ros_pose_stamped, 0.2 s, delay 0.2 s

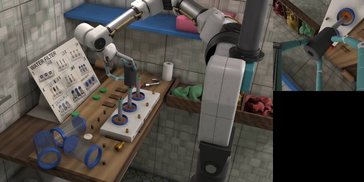R 462 -413 1036, -38 -61 -70, 92 -16 -36, 64, tips 0 -34 201, 39 22 199, -30 21 201. Base. Camera -25 849 1702, 29 -82 -50, -93 -36 5
pose: {position: {x: 0.4623, y: -0.4125, z: 1.0365}, orientation: {x: 0.662, y: 0.642, z: -0.376, w: 0.093}}
gripper: {position: 0.0643}
thumb: {thumb_x: 0.0000, thumb_y: -0.0339, thumb_z: 0.2008}
index: {index_x: 0.0390, index_y: 0.0223, index_z: 0.1994}
middle: {middle_x: -0.0300, middle_y: 0.0214, middle_z: 0.2008}
base: {forward: 0.0000, left: 0.0000, turn_left: 0.000}

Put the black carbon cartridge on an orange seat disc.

pose: {position: {x: 0.4574, y: -0.4006, z: 1.0300}, orientation: {x: 0.663, y: 0.641, z: -0.375, w: 0.088}}
gripper: {position: 0.0499}
thumb: {thumb_x: 0.0000, thumb_y: -0.0284, thumb_z: 0.1998}
index: {index_x: 0.0395, index_y: 0.0227, index_z: 0.1995}
middle: {middle_x: -0.0244, middle_y: 0.0139, middle_z: 0.1997}
